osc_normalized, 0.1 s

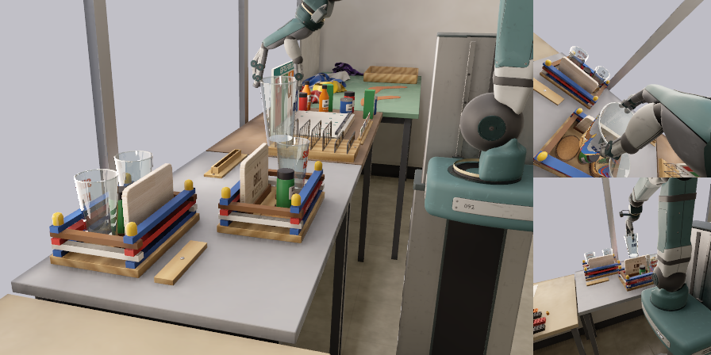R 43 -439 1144, 0 0 -100, -7 -100 0, 77, tips 15 2 125, 24 96 127, 7 92 125. Base. Camera 1152 -124 1312, -91 -28 -32, -30 96 1

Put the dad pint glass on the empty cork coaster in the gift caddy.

[0.015, -0.004, -0.003, -0.002, 0.008, -0.003, -0.31, 0.000, 0.000, 0.000, 0.000, 0.000, 0.000, 0.000, 0.000, 0.000, 0.040, 0.000, 0.003]
